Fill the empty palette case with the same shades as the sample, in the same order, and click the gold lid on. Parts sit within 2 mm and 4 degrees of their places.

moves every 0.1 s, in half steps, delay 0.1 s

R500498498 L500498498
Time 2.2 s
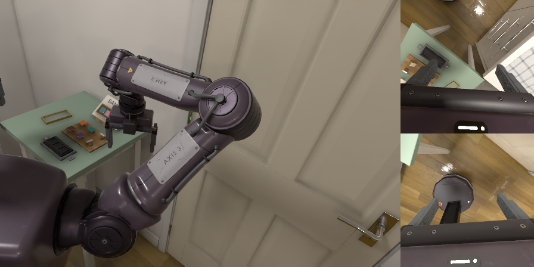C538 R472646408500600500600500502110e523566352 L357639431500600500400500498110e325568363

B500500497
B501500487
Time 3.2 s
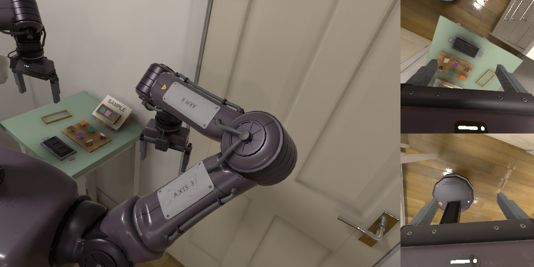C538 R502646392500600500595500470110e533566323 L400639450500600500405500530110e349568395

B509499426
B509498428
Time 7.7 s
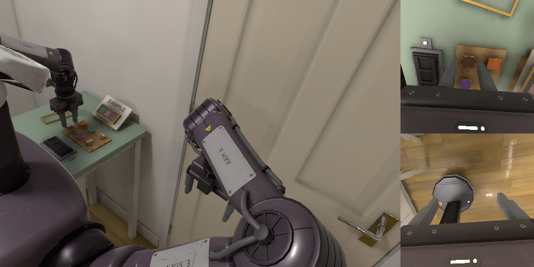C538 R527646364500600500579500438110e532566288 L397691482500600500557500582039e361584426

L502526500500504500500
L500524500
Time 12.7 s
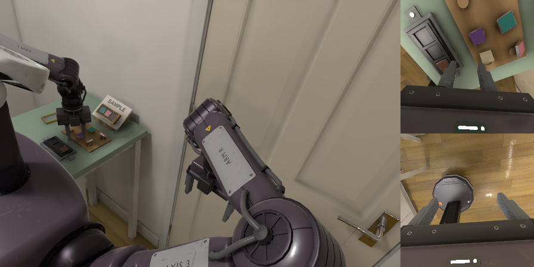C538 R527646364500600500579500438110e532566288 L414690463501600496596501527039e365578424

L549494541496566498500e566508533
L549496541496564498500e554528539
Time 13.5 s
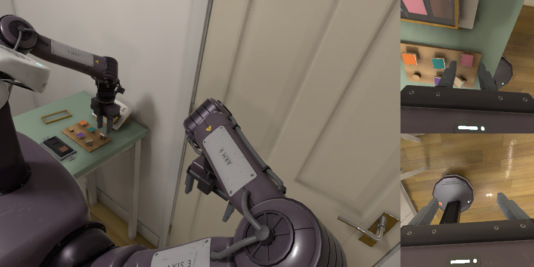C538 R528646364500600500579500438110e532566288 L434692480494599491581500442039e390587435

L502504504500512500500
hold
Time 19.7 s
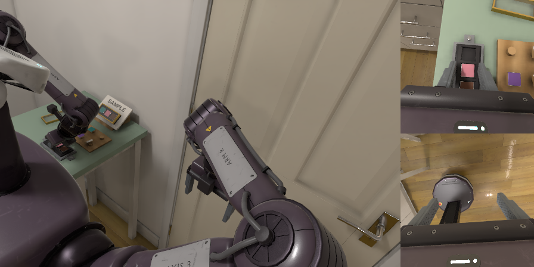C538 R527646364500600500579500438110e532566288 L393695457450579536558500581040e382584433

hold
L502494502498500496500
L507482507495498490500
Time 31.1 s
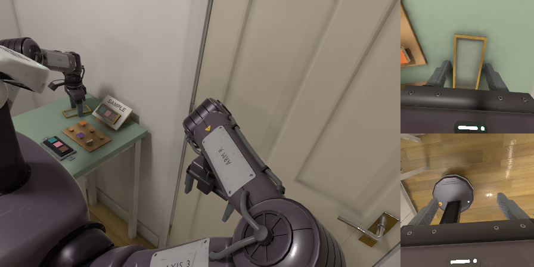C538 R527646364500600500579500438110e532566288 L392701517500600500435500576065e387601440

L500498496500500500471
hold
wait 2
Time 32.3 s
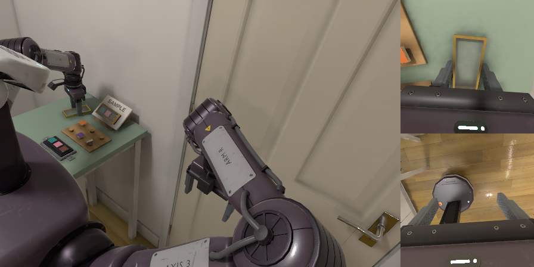C538 R527646364500600500579500438110e532566288 L391699518500600500436500576051e387599439

L502418460500520500500
L503430431500538500500
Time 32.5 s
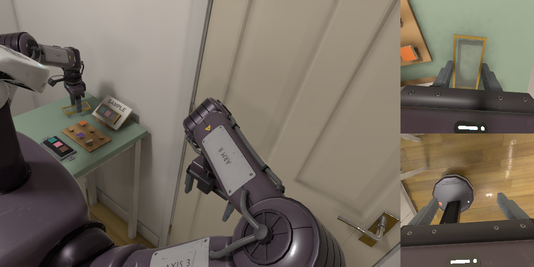C538 R527646364500600500579500438110e532566288 L392692515500600500440500580051e385590436

L504456405500554500500e461422452
L505478393498562500500e445442454
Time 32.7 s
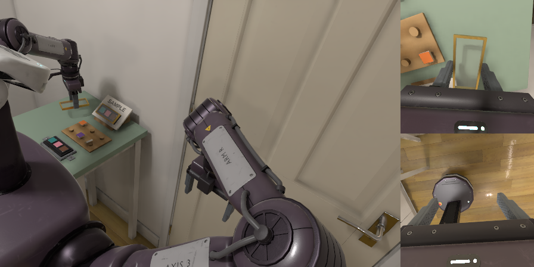C538 R527646364500600500579500438110e532566288 L392685507500600500454500589051e380580430

L505492391498564502500e437462456
L505504391498562502500e431480459
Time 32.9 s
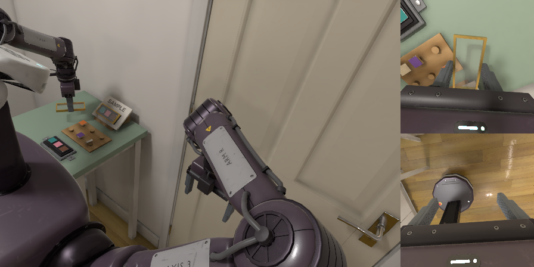C538 R527646364500600500579500438110e532566288 L393683495500600500477500597051e372575425

L505510391498564500500e434488461
L507516391498564500500e440496464
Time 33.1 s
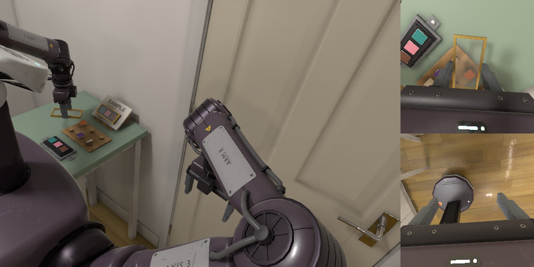C538 R527646364500600500579500438110e532566288 L393684483500600500500500600051e364574420

L505522393500562500500e454496469
L506530403500558500500
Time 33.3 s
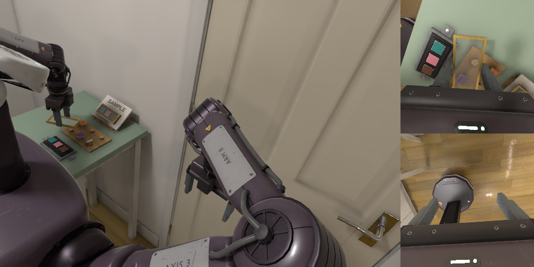C538 R527646364500600500579500438110e532566288 L394686471500600500525500597051e358573416

L506532419500552500500
L505530447498538500500
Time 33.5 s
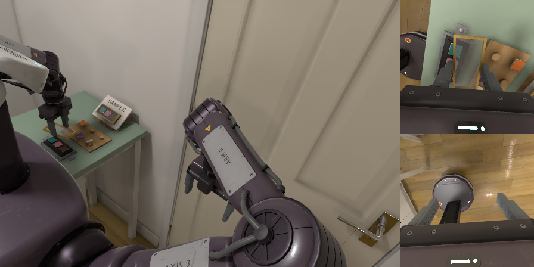C538 R527646364500600500579500438110e532566288 L394690461500600500545500589051e357573414

L501524472498522500500
L499514488500510500500
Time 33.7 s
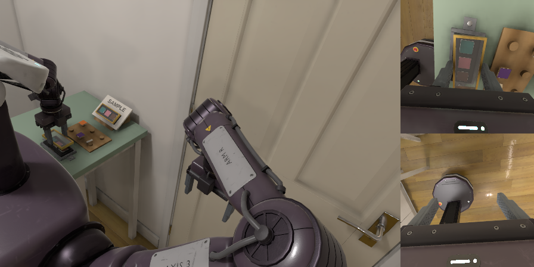C538 R527646364500600500579500438110e532566289 L395693457500600500556500583051e357573414

hold
hold
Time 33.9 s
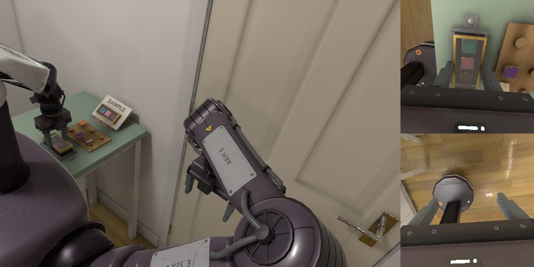C538 R527646364500600500579500438110e532566288 L395695456500600500558500581051e357573414

hold
L500502498
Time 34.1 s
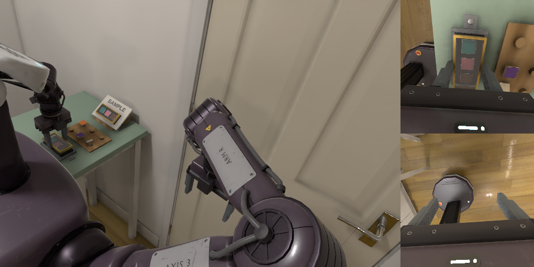C538 R527646364500600500579500438110e532566288 L394695456500600500558500581051e357573414

L500506498
L500508498
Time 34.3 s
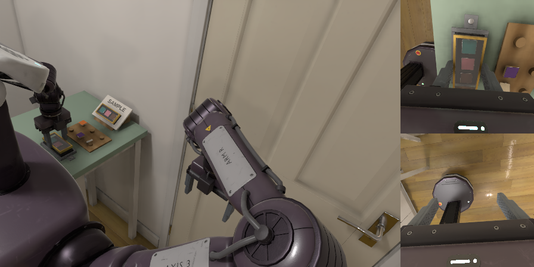C538 R527646364500600500579500438110e532566288 L394695456500600500558500581051e357574415

L500506498
L500504498
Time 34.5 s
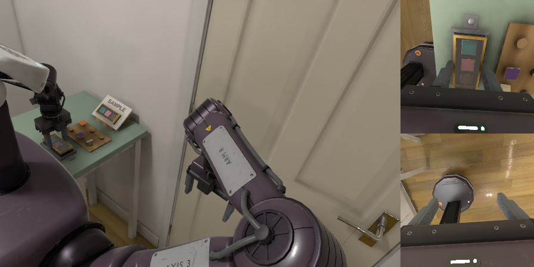C538 R527646364500600500579500438110e532566288 L394696456500600500558500581051e357574415

L500504496
hold
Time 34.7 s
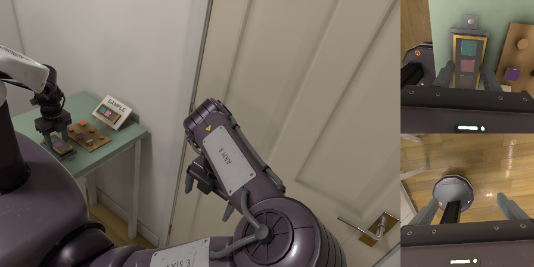C538 R527646364500600500579500438110e532566288 L394697456500600500558500581051e357575416

hold
L500500498
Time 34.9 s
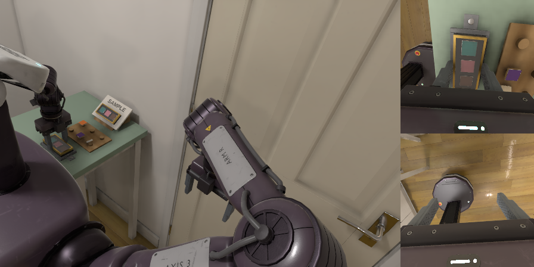C538 R527646364500600500579500438110e532566288 L395697456500600500558500581051e357575416

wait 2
L500504498
L500508498
L500512498
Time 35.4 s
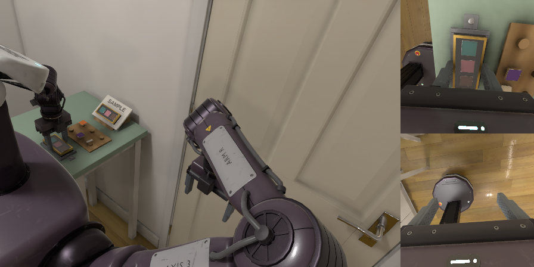C538 R527646364500600500579500438110e532566289 L395697456500600500558500581051e357575416

L500514498
L500514498
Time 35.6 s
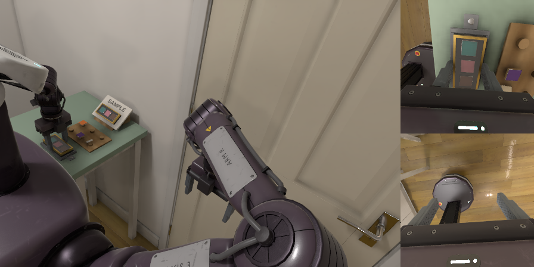C538 R527646364500600500579500438110e532566289 L395697456500600500558500581051e357575416

hold
L500508498
L500502498
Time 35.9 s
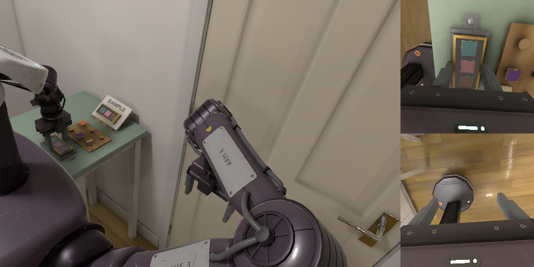C538 R527646364500600500579500438110e532566289 L395697456500600500558500581051e357575416

L500498498
L500494498
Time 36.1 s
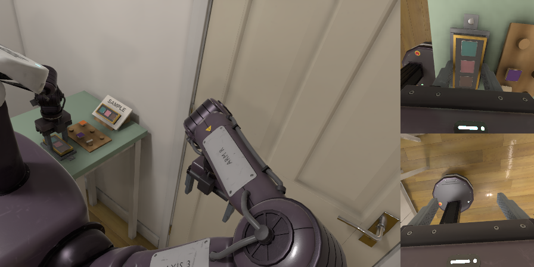C538 R527646364500600500579500438110e532566289 L395697456500600500558500581051e357575416

L500492498
hold
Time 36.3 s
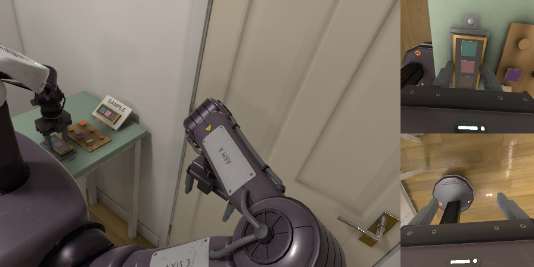C538 R527646364500600500579500438110e532566288 L395697456500600500558501581051e357575416

hold
L500498496
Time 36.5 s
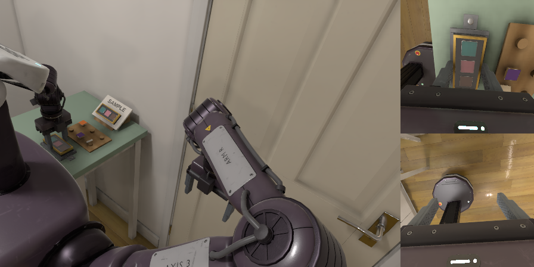C538 R527646364500600500579500438110e532566288 L395697456500600500558500581051e357575416

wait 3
L500500498
L500502498
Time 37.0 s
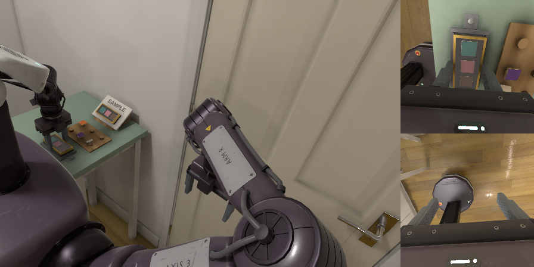C538 R527646364500600500579500438110e532566288 L395697456500600500558500581051e357575416

L500502498
hold
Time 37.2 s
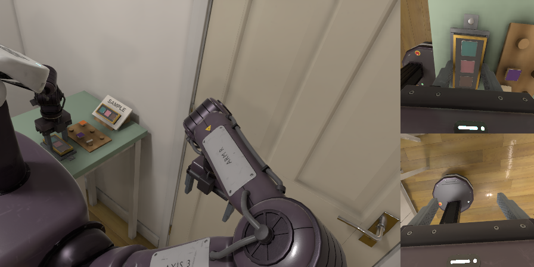C538 R527646364500600500579500438110e532566288 L395697456500600500558500581051e357575416

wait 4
L500500498
hold
hold
L500500498500500500515
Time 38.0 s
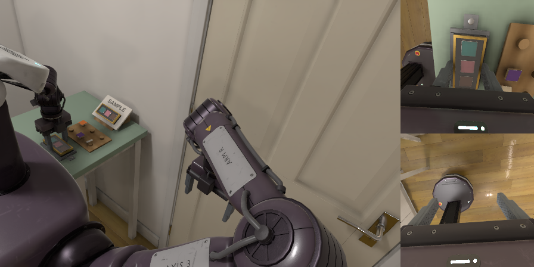C538 R527646364500600500579500438110e532566288 L395697456500600500558500581051e357575416

hold
hold
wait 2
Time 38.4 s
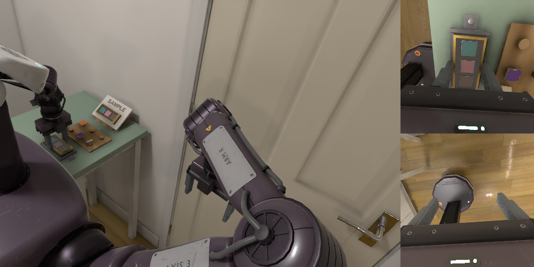C538 R527646364500600500579500438110e532566288 L395697456500600500558500581062e357575416

hold
L498490498
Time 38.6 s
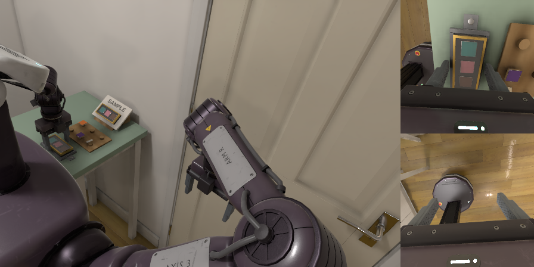C538 R527646364500600500579500438110e532566288 L395698456500600500558500581066e357575416

L498478496
L496456498
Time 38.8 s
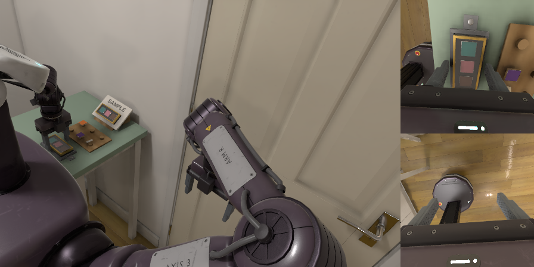C538 R527646364500600500579500438110e532566288 L394696456500600500558500581066e356574415

L492428503e482480464
L487416507e472488459
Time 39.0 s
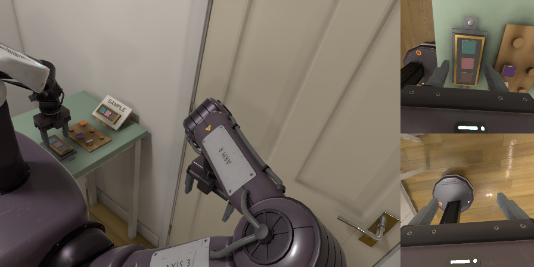C538 R527646364500600500579500438110e532566288 L394688457500600500558500581066e354572410

L481420510e472494467
L481436512e485492475
